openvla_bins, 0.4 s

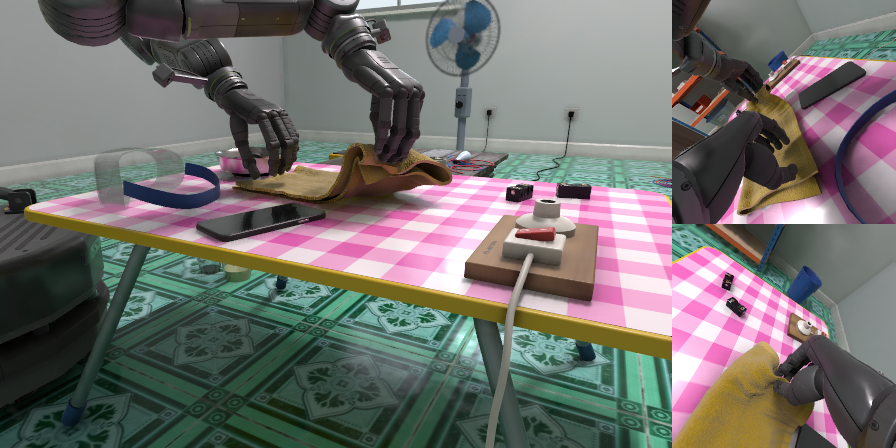R 82 -100 644, 2 96 28, 76 17 -63, 2, tips 14 34 125, 21 51 126, 3 52 125, -13 47 122, -27 49 109. L -115 -88 744, 19 97 15, -77 5 63, 32, tips 15 -23 124, 21 -70 125, 4 -70 125, -13 -69 122, -28 -71 109. Camera 492, -1 -96 -28

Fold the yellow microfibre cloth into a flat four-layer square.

128 128 128 128 128 128 0 128 128 128 128 128 128 128 128 128 128 128 128 128 128 128 116 122 132 148 121 156 47 128 124 127 128 130 128 128 129 128 128 130 128 128 130 128
